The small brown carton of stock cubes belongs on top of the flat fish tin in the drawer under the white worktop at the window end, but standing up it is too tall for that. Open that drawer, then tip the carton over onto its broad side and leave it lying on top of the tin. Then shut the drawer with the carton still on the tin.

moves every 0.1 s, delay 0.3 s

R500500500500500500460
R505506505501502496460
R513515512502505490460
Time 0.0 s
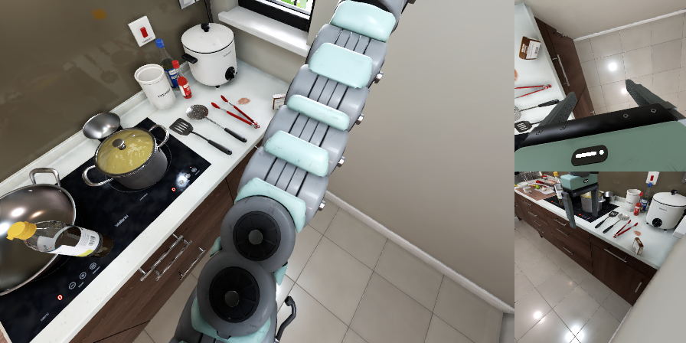C562 R557615364500600500579500438110e530545316

R516524520504507485500e471533513
R520527526507507480500e464549515
R516529532511506479460
R510527535514504480460
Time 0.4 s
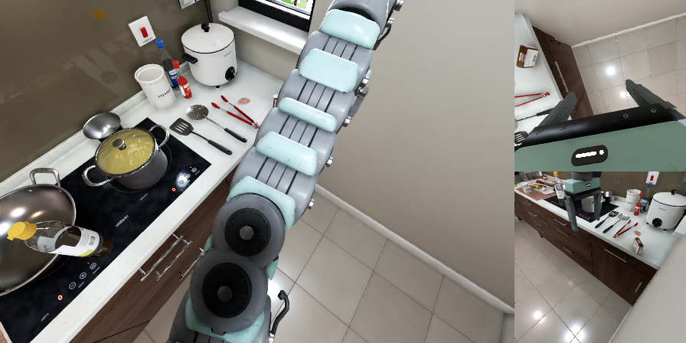C562 R561620368511599502575493434103e525551320

R502525536517501484460e465564496
R494523536519499487461e472560488
R486523533520497491500e485567481
R482522531521495494500e498571473
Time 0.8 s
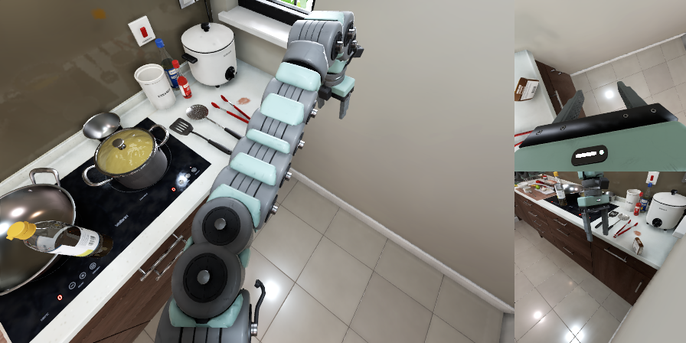C562 R566630382536592518568488427070e511573322

R475526529522493498500e507569470
R468528527522492503500
R466530522521491507500
R464533515520491512500
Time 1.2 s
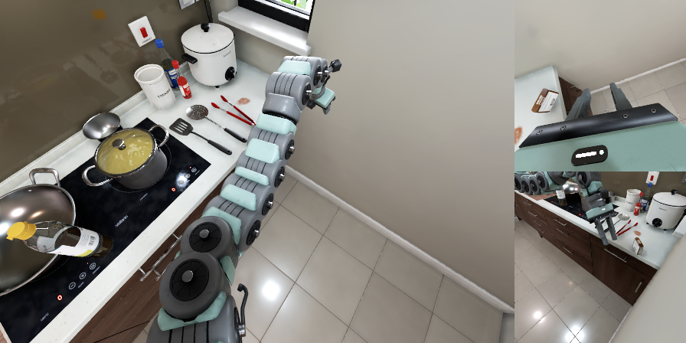C562 R558641395541580544571502430037e508600314

R468535507518491516500
R481538497516493520500
R492543488513495523500
R497547477509496526500
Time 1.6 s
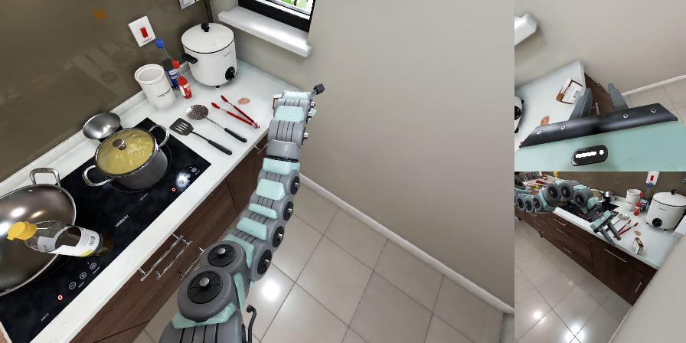C562 R545654402524569568576531442037e516622301

R496549470506497527500
R492548463503498528500
R485546458500498528500
R480542455497497527500
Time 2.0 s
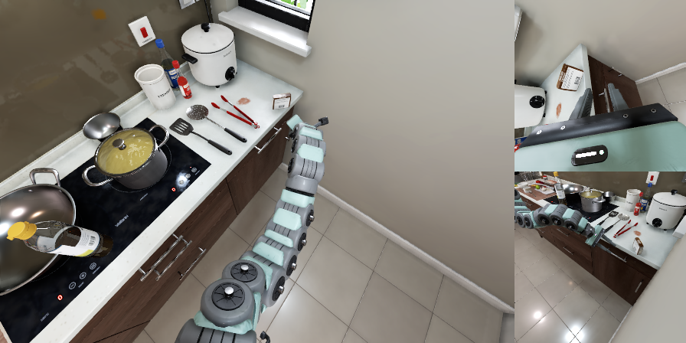C562 R542672394498563578562562452037e528640285

R478537456495497525500
R479530461494497521500
R483521470496498516500
R491510484497499509500
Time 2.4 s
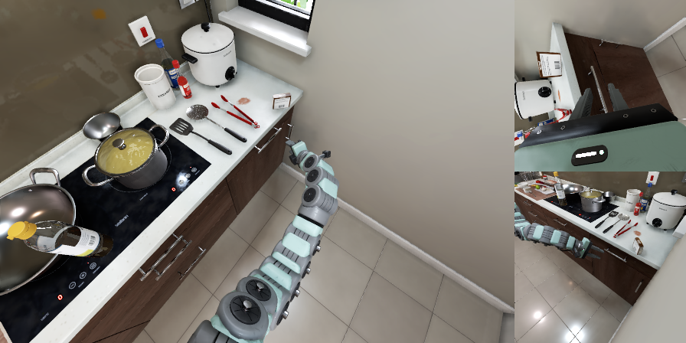C562 R535690376473560576537579451037e532653270

R496504494
hold
hold
hold
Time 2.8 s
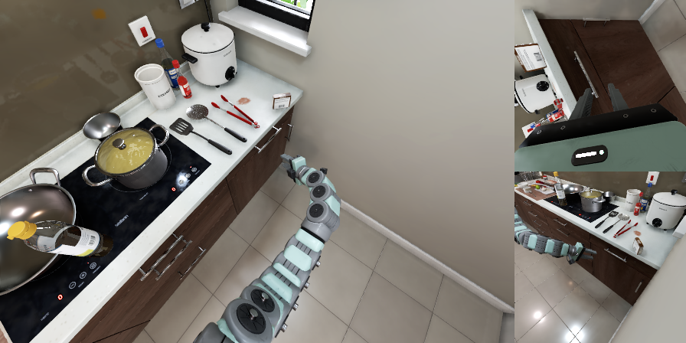C562 R530695368464558573525581448037e532657265

hold
hold
B504495504
B510487511
B518479519
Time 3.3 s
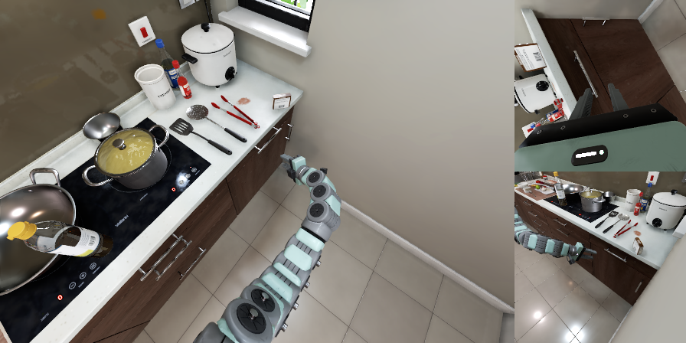C562 R530695368464558573525581448037e533657265

B524472526
B530465532
R501500500 B535459537
B539454541
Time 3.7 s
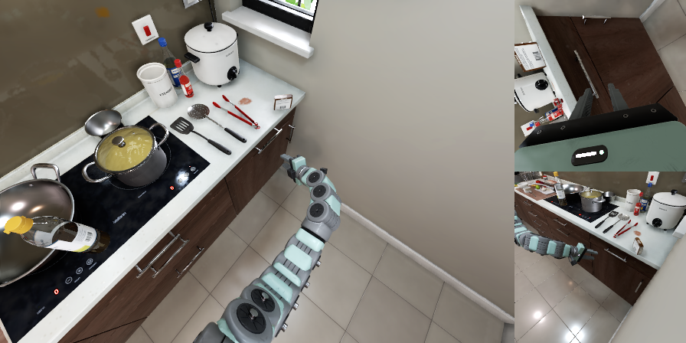C562 R530695368464558573525581448037e533657265

B542452544
B543450545
B544449546
B543450545
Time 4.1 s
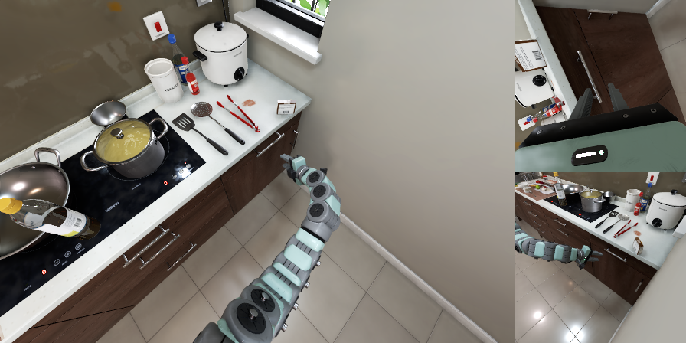C562 R530695368464558573525581448037e532657265

B541453543
B538456540
B534461537
B529466531
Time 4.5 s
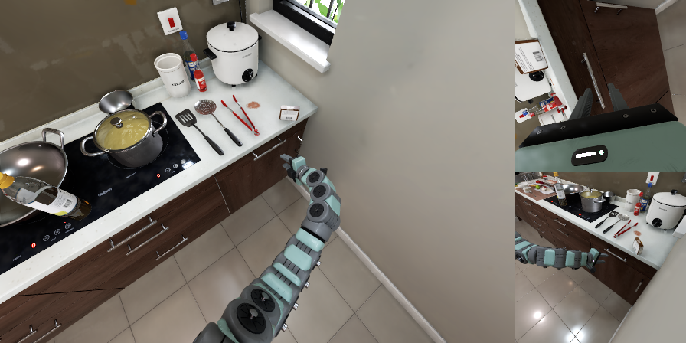C562 R530695368464558573526581448037e532657265

B523473525
B516480518
B509488510
hold
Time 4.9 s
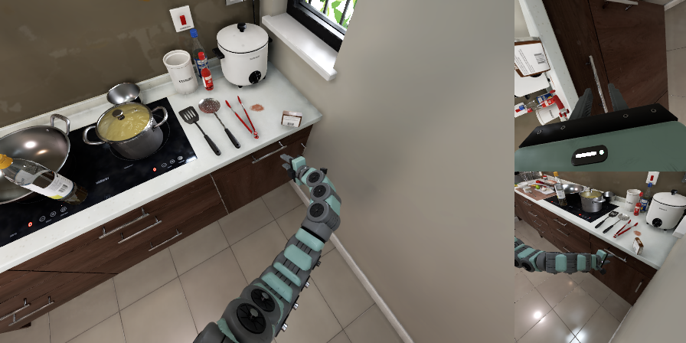C562 R530695368464558573526581448037e532657265

hold
hold
hold
hold
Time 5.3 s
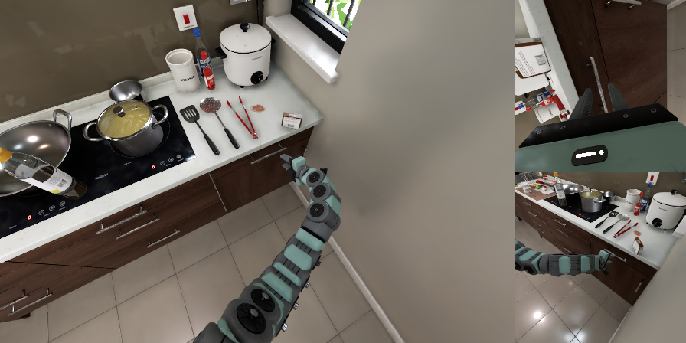C562 R530695368464558573525581448037e533657265

hold
R491507510
R482514519500499500500
R477518526501498500500
R479519526
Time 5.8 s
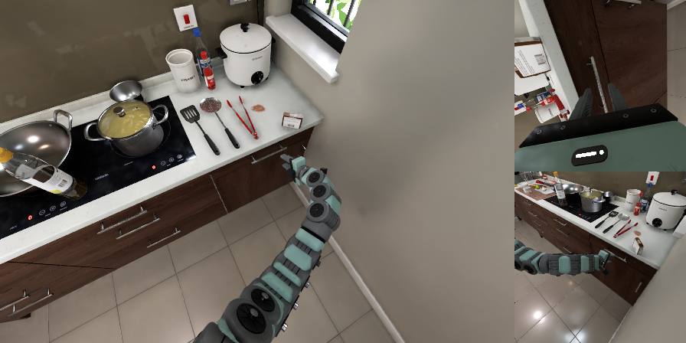C562 R530695369464558573525581448037e532657266

R483518524
R484517521
R488515518
R490512516500500499500
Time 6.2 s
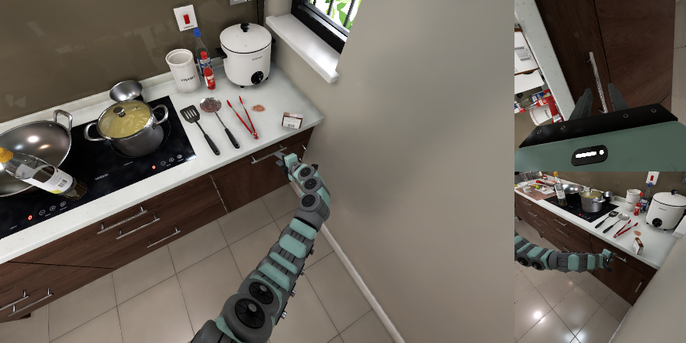C562 R522703379462557573526582449037e527657276

R494507510
hold
hold
R501500500500500500464
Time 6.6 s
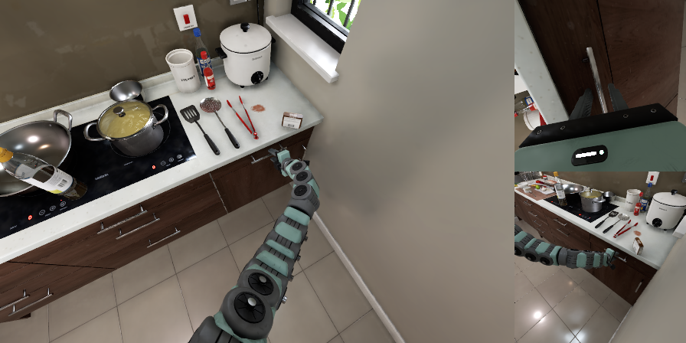C562 R517708387462557573527582449037e524656283

hold
hold
hold
hold
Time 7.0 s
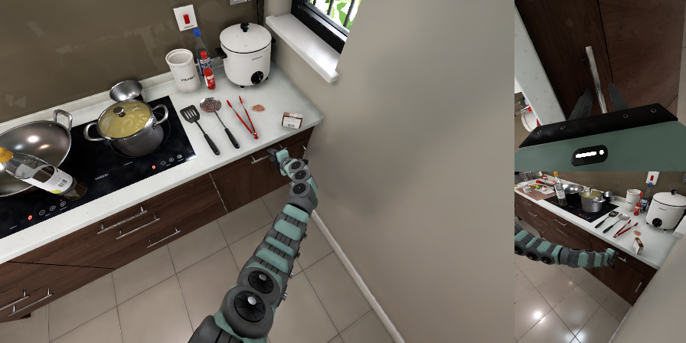C562 R517709387462557572527582449037e524656283

hold
hold
hold
hold
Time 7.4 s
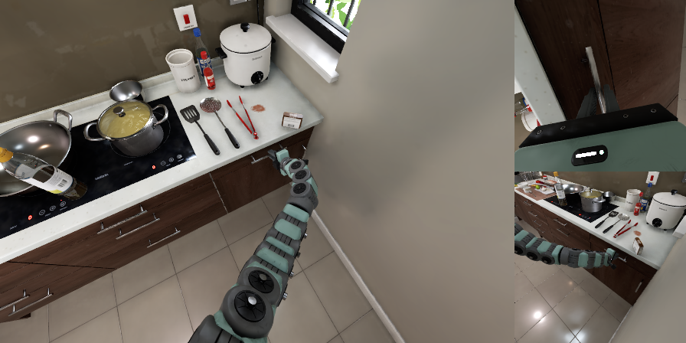C562 R517709387462558572527582449014e524656283

hold
R503500494
R506500488
R510500480
R514500473
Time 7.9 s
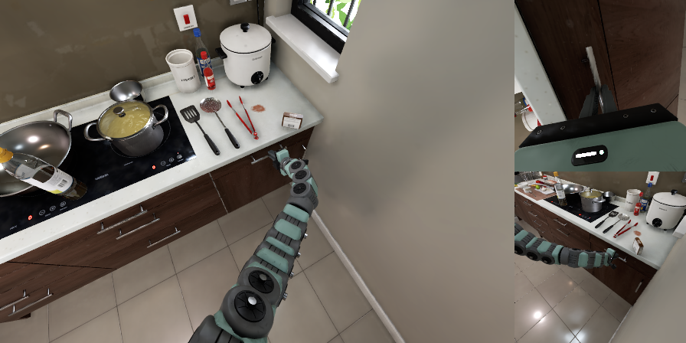C561 R517709386462557573527582449012e524656282

R518500465
R520501463
R521501461500500500500
R523501458
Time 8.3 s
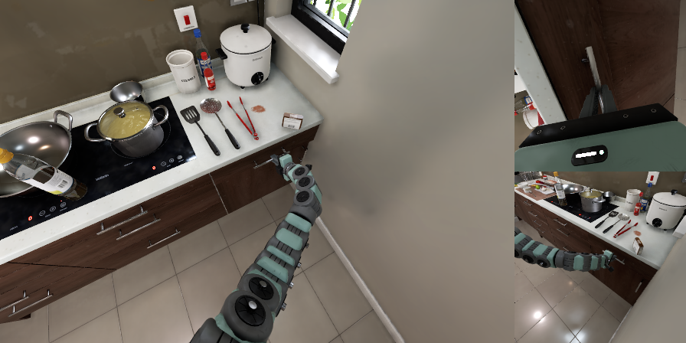C562 R522709377462557573527582449012e527660273

R525501452
R527501449
R527501449
R527501449e516502459
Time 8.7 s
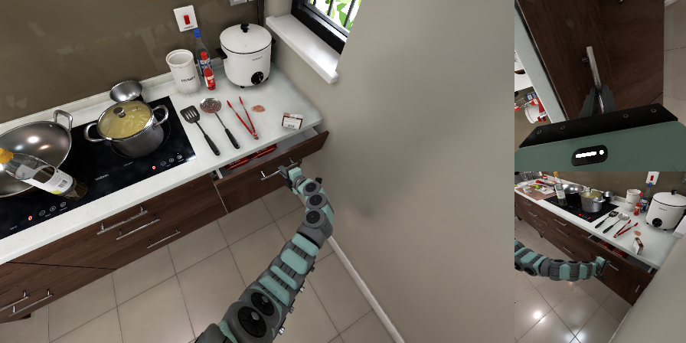C561 R531709360462557573527582449012e531664258

R527501449
R527501448
R527500448
R527500449
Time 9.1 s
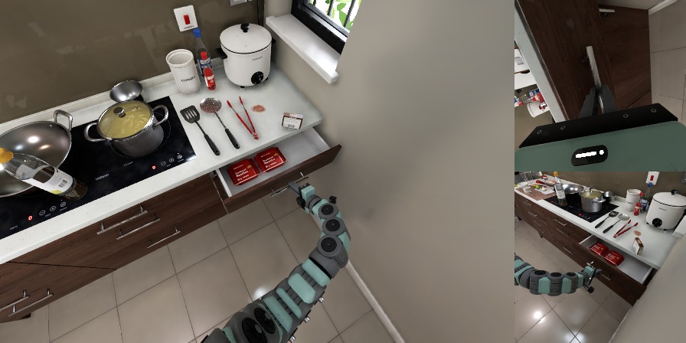C561 R542709338462557573527582450012e536666240

R527500449
R527500448
R526500449
R525500451
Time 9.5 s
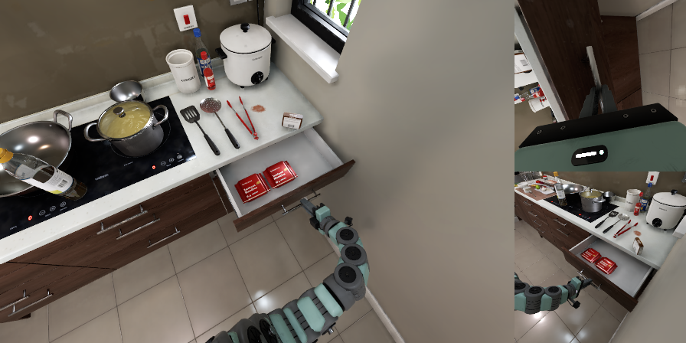C562 R551709320462557573526582450012e540665229

R522500456
R519500462
R516500468
R514500472
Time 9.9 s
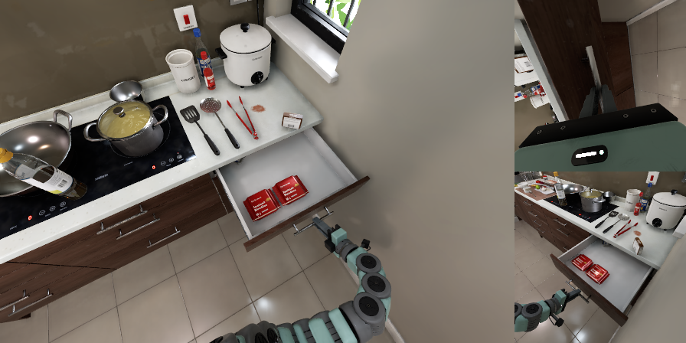C562 R563709298462557573526582450012e546663213

R511500477
R508500483
R504500490
hold
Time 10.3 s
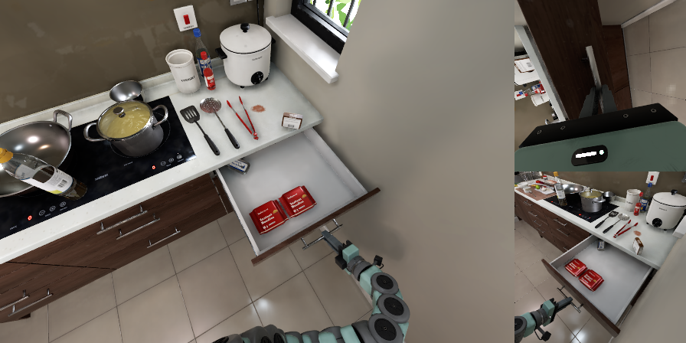C562 R569709286462557573526582450012e549661206

hold
hold
R500500499500500500500
hold
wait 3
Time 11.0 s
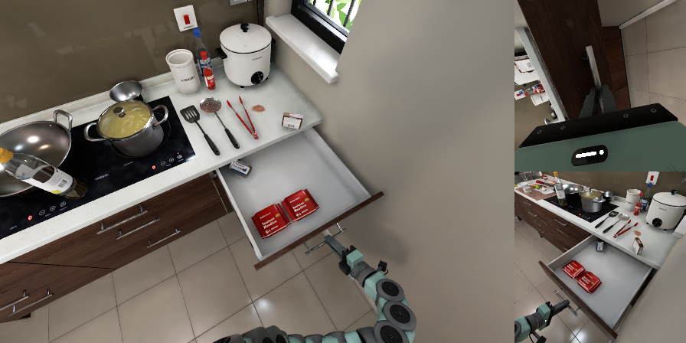C562 R570709284462557573526582449012e550660205

hold
hold
hold
R500500499500500500524
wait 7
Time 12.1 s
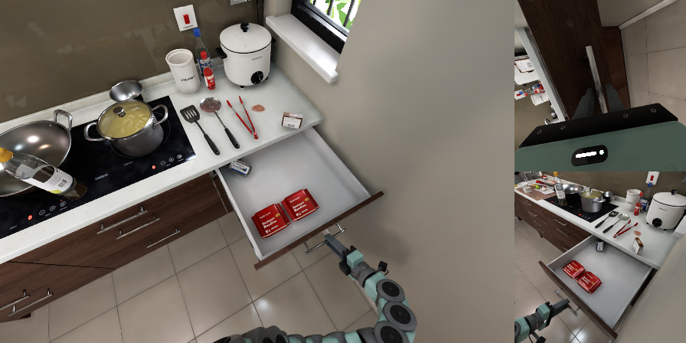C562 R570709284462557573527582449036e550660205

R501498498
R506489490499500499500
R510476483499500498500
R509460485499498495500e507477480
R503448495500496492500e509467481
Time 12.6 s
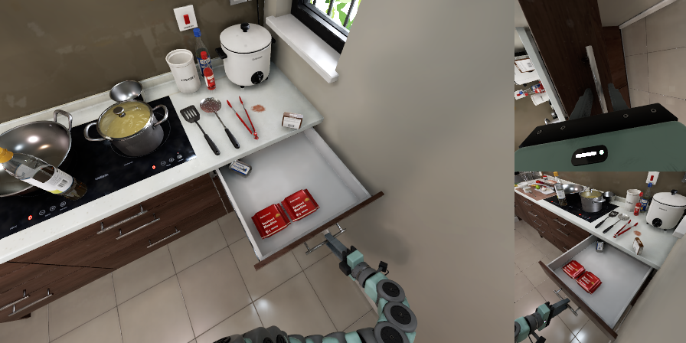C562 R571707282462558573527582449036e550659204

R500442509500495490500e510464490
R499444521500494488540e513463502
R500458538500493487540e515470520
R500472553500493487540
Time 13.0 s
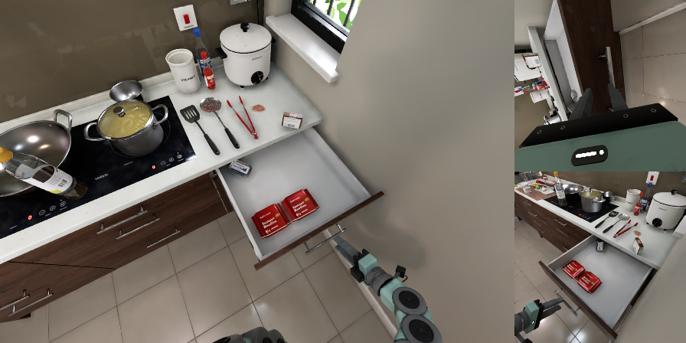C562 R573688279466563570537577449036e553648197

R500484563500494488540
R501491565500495488540
R501494565500495488540
R500494565500495487540
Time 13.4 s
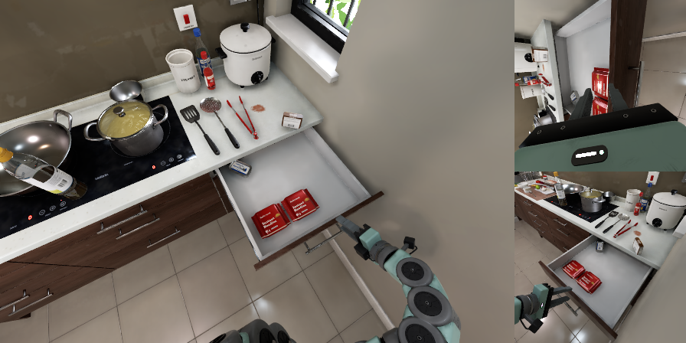C562 R574675299472569566555568452040e559638210

R497493564500495487540
R493492563500495486540
R488491562500495486535
R483491562500494485500
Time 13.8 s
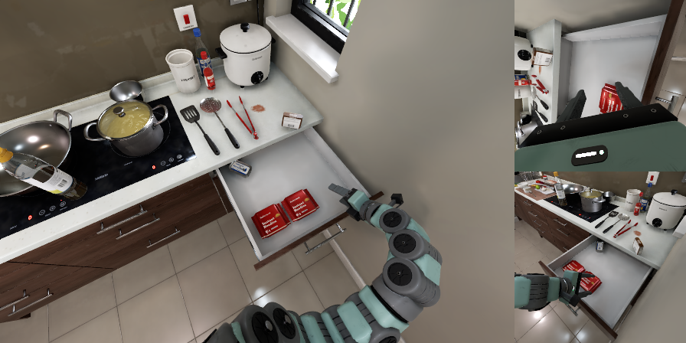C562 R573672325479574564570557457076e560634234

R479490560499494485500e479484553
R475487559500494484500
R471486556500494484500
R467487552499494485500
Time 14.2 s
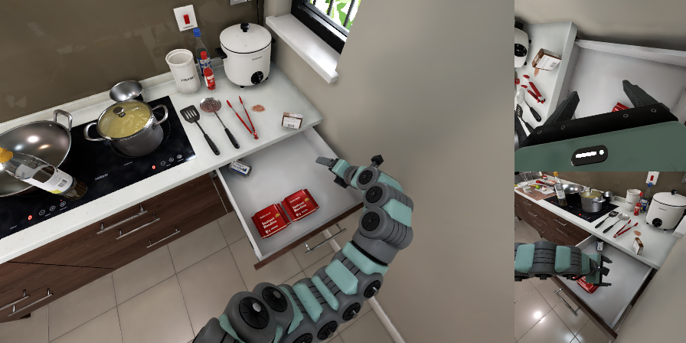C562 R567669350488578562583541463107e554629257

R464486550499494485500
R463486549499494485500
R463485546500494485500
R464486543500495486500
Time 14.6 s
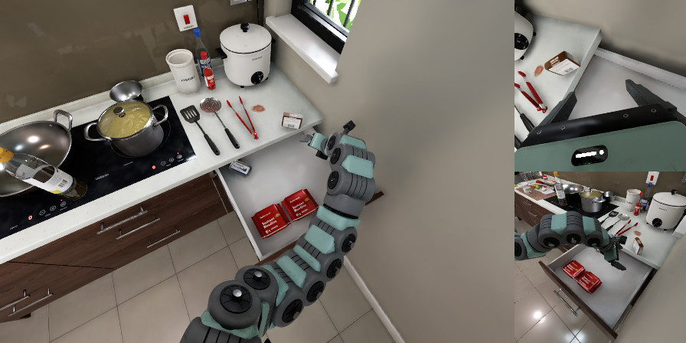C562 R554663373500580560593522471110e541624278

R470489535499496488500
R478491527499497491500
R489494515500498495500
hold
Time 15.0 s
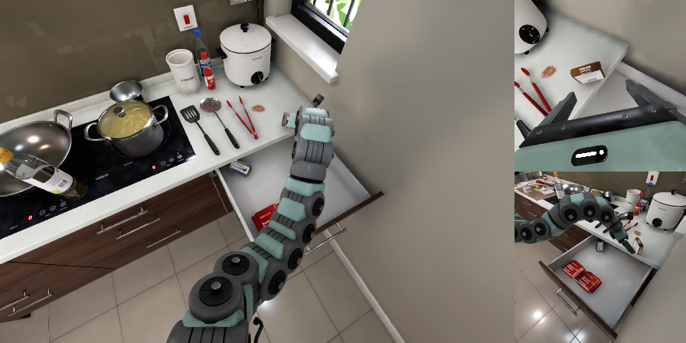C562 R540658390510580560598504478110e524619295

R500501499
hold
hold
R502507506500501500500
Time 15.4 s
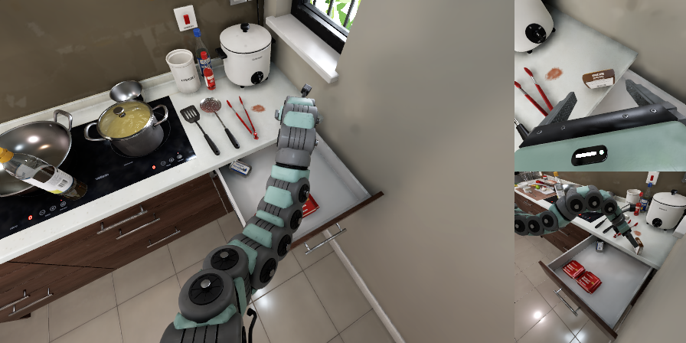C562 R537656394512579560598500480110e519617299

R504517515
R504524521501502500500
R504526522
R505525519501502499500e484499517
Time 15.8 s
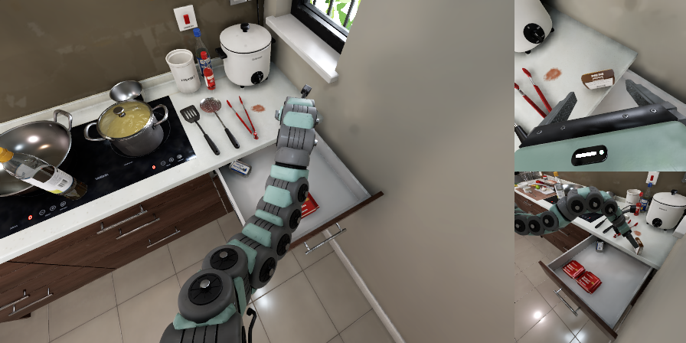C562 R538660397513579560598500479110e517618301

R503522517
R502515511
hold
R501502500500501500500
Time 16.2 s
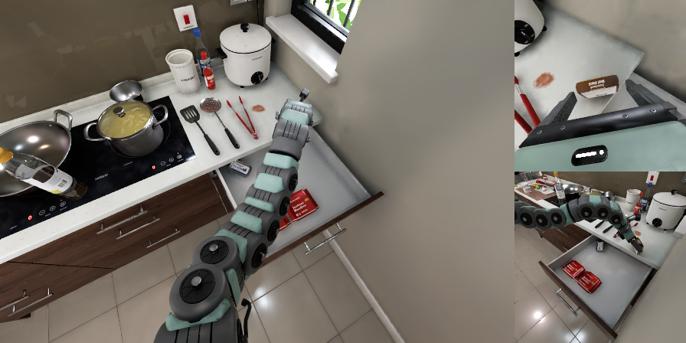C562 R540670405514579560597500477110e511617308

R500500500500501500474
hold
hold
hold
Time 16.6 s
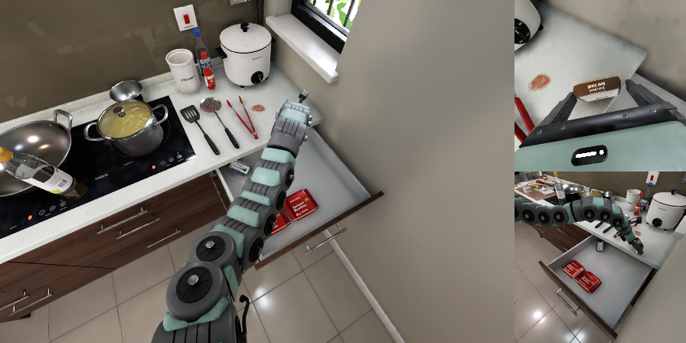C562 R540671406514579560597500477110e510617310

hold
hold
hold
hold
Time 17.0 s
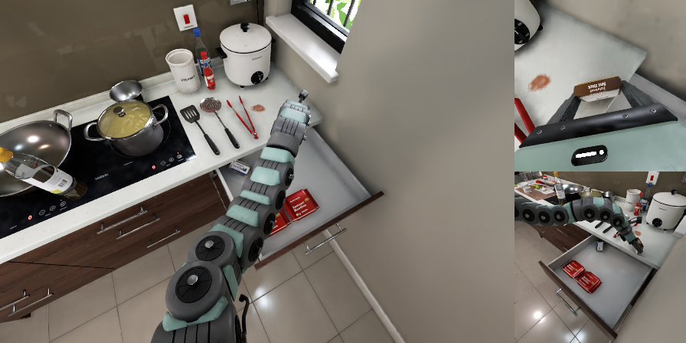C562 R540671406515579560597500476088e510617310

R499487496499502503497
R497476490498506507497
R492474481497511512500
R486481472496516517500
R482491465494519521500e509491483
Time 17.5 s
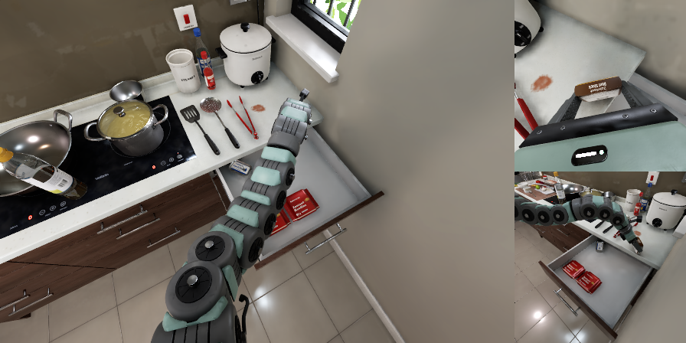C562 R540666404513580559596504473087e511614309

R482500463494520523500
R480504463494520523500e521504477
R480507462494520523500e526509476
R479505462494520524500e530511475
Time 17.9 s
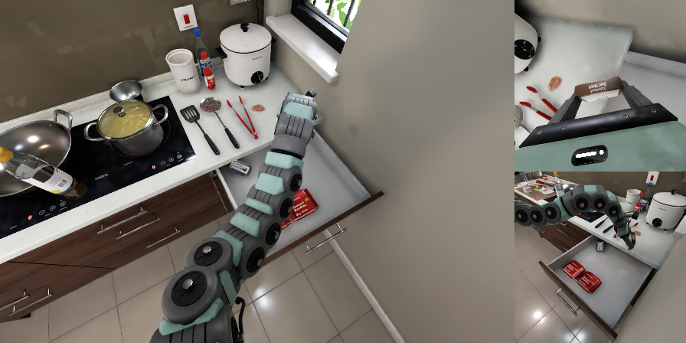C562 R533661392505586552582526449087e515612302

R480506463493520524500e529512475
R480507464493520524500e526511476
R479509468494520524500e523511473
R479513469494520524500
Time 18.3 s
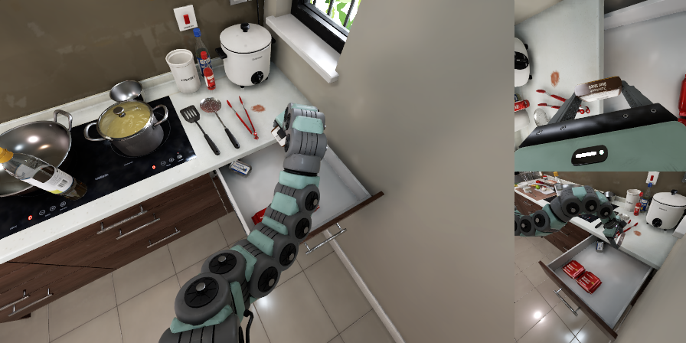C562 R526664378492588546556542429087e524615293

R482521471493520523500
R481522475493520524500
R480519478494520524500
R480522481494520523500
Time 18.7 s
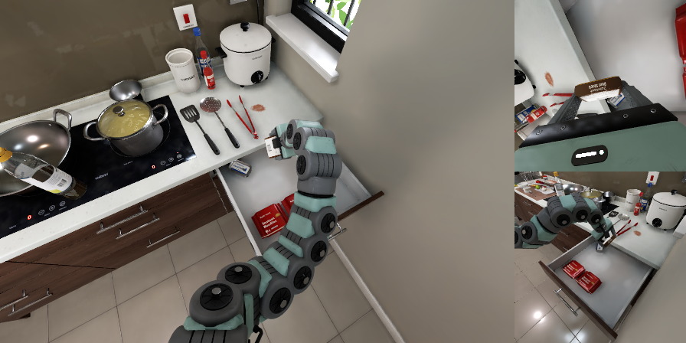C562 R516669364475586544513548413087e535622279

R481526482494520523500
R482527485495520523500
R482530486494520523500
R481530488495521523500
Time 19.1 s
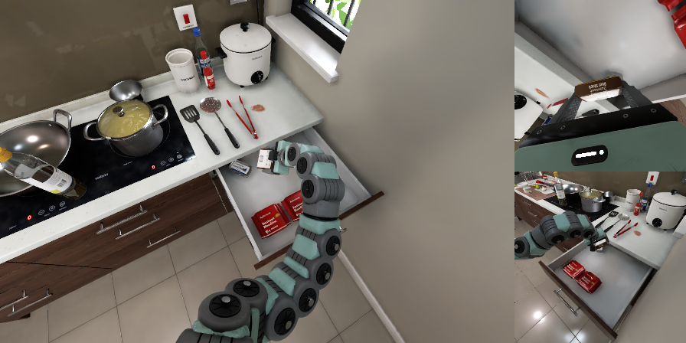C562 R508678356461579547472538412087e537633268

R481530489495520522500
R480529494495519520500
R476527502496516518500
R472521515498511512500
